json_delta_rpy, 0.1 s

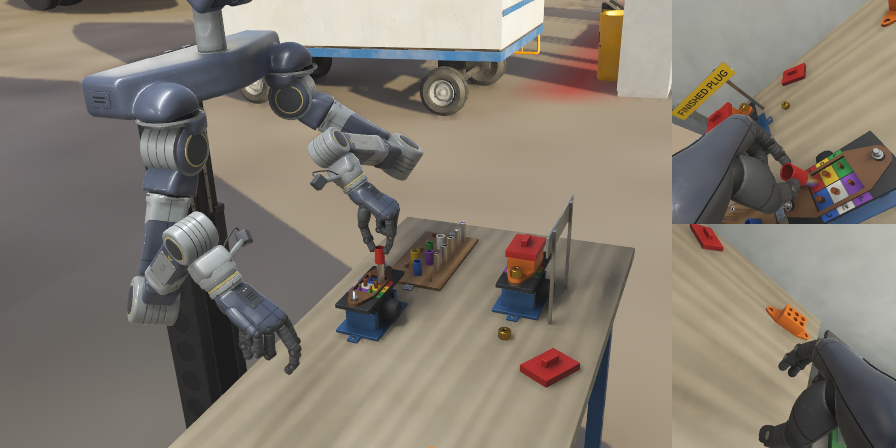R 383 -393 1006, 0 0 -100, 100 1 0, 69, tips 15 5 125, 24 88 126, 6 89 126, -10 40 66, -21 39 60. L 382 34 1016, 1 0 -100, -100 -2 -1, 8, tips 15 -30 124, 15 -61 126, 7 -45 63, -10 -42 56, -22 -42 51. Base. Camera 992 -1176 1668, -47 79 -40, 87 48 -7

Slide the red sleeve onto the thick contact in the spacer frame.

{"left": {"position": {"x": 0.0, "y": 0.2, "z": -4.3}, "grip": 0.00}}
